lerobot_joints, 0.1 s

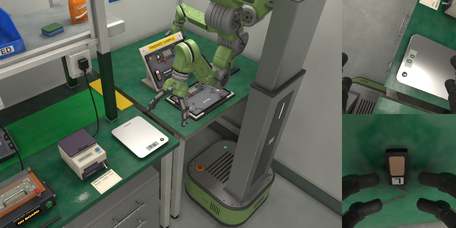R joints -4 38 4 52 147 89 83, 713 -183 783, 33 -9 -94, 26 97 0, 42, tips 18 -29 131, 18 29 131, -18 30 131, -18 -29 131. L joints 94 -38 58 119 108 161 -145, 59 507 967, -3 38 -93, 93 34 11, 126, tips 18 74 147, 18 -74 147, -18 -74 147, -18 74 147. Torso joints 683. Base. Camera -573 1140 1746, 53 -54 -65, -70 -72 3
{"right_j1.pos": -3.7, "right_j2.pos": 38.2, "right_j3.pos": 3.6, "right_j4.pos": 52.2, "right_j5.pos": 147.3, "right_j6.pos": 89.4, "right_j7.pos": 82.9, "right_grip.pos": 34, "right_thumb_x.pos": 18.4, "right_thumb_y.pos": -29.0, "right_thumb_z.pos": 130.7, "right_index_x.pos": 18.4, "right_index_y.pos": 29.4, "right_index_z.pos": 131.0, "right_middle_x.pos": -18.4, "right_middle_y.pos": 29.7, "right_middle_z.pos": 130.7, "right_ring_x.pos": -18.4, "right_ring_y.pos": -29.2, "right_ring_z.pos": 130.8, "left_j1.pos": 94.3, "left_j2.pos": -37.6, "left_j3.pos": 58.2, "left_j4.pos": 119.0, "left_j5.pos": 108.2, "left_j6.pos": 161.4, "left_j7.pos": -144.9, "left_grip.pos": 100, "left_thumb_x.pos": 18.4, "left_thumb_y.pos": 74.0, "left_thumb_z.pos": 146.6, "left_index_x.pos": 18.4, "left_index_y.pos": -74.1, "left_index_z.pos": 146.5, "left_middle_x.pos": -18.4, "left_middle_y.pos": -74.1, "left_middle_z.pos": 146.5, "left_ring_x.pos": -18.4, "left_ring_y.pos": 74.1, "left_ring_z.pos": 146.5, "t1.pos": 683.2, "forward.pos": 0.0, "left.pos": 0.0, "turn_left.pos": 0.0}

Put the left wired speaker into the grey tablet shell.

{"right_j1.pos": -3.7, "right_j2.pos": 38.6, "right_j3.pos": 2.6, "right_j4.pos": 51.0, "right_j5.pos": 148.3, "right_j6.pos": 87.0, "right_j7.pos": 83.9, "right_grip.pos": 32, "right_thumb_x.pos": 18.4, "right_thumb_y.pos": -28.4, "right_thumb_z.pos": 130.7, "right_index_x.pos": 18.4, "right_index_y.pos": 26.5, "right_index_z.pos": 130.2, "right_middle_x.pos": -18.4, "right_middle_y.pos": 25.9, "right_middle_z.pos": 130.1, "right_ring_x.pos": -18.4, "right_ring_y.pos": -26.3, "right_ring_z.pos": 130.0, "left_j1.pos": 94.6, "left_j2.pos": -37.5, "left_j3.pos": 58.2, "left_j4.pos": 118.9, "left_j5.pos": 108.4, "left_j6.pos": 161.4, "left_j7.pos": -145.1, "left_grip.pos": 100, "left_thumb_x.pos": 18.4, "left_thumb_y.pos": 74.0, "left_thumb_z.pos": 146.6, "left_index_x.pos": 18.4, "left_index_y.pos": -74.1, "left_index_z.pos": 146.5, "left_middle_x.pos": -18.4, "left_middle_y.pos": -74.1, "left_middle_z.pos": 146.5, "left_ring_x.pos": -18.4, "left_ring_y.pos": 74.1, "left_ring_z.pos": 146.5, "t1.pos": 683.2, "forward.pos": 0.3, "left.pos": -0.1, "turn_left.pos": 0.0}
